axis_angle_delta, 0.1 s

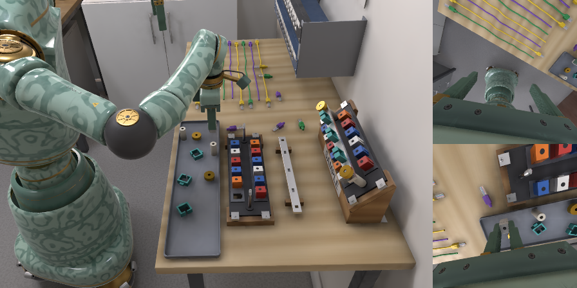R 525 -256 50, -1 -1 -100, -27 -96 1, 16. L 457 48 227, 0 0 -100, 0 -100 0, 110. Camera 360 -968 625, 18 72 -67, 96 -27 -4

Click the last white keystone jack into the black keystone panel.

right position: 0.0 -2.0 2.9; rotation: 0.00 0.00 -1.00 14.8; gripper: 0.0
left position: 0.0 0.0 0.0; rotation: 0.05 -0.91 0.41 0.1
